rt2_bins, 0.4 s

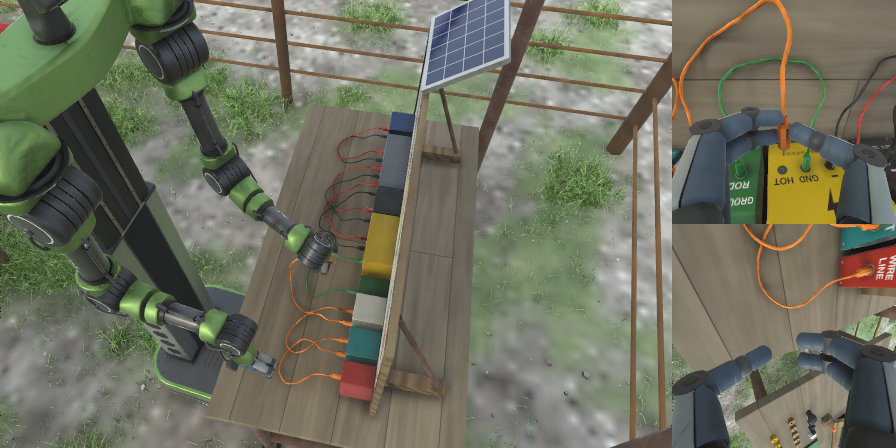R 395 -250 971, 41 -2 -91, 91 0 41, 24, tips 0 -21 130, 12 20 131, -12 20 131. L 454 133 944, -1 11 -99, -2 99 11, 6, tips 0 13 127, 12 -9 130, -12 -11 131. Base. Camera 693 -562 2248, -16 54 -83, 96 29 0

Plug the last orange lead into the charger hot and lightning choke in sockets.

0 129 133 129 127 128 128 206 128 128 128 128 128 128 128 128 128 128 133 127 127 128 128 255 128 128 128 128 128 128 128 128 128 127 127 127
